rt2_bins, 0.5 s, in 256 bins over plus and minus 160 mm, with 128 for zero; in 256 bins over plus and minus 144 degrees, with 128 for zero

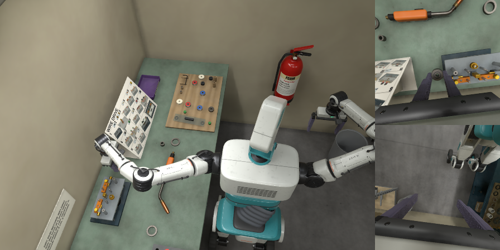R 382 -336 219, 0 0 -100, 0 100 0, 128. L 52 732 151, 1 0 -100, -100 -1 -1, 37. Base. Camera -615 115 1600, 56 16 -82, 18 -98 -7

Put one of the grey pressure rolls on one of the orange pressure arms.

0 128 128 128 128 128 128 0 44 173 125 128 128 128 201 128 128 128
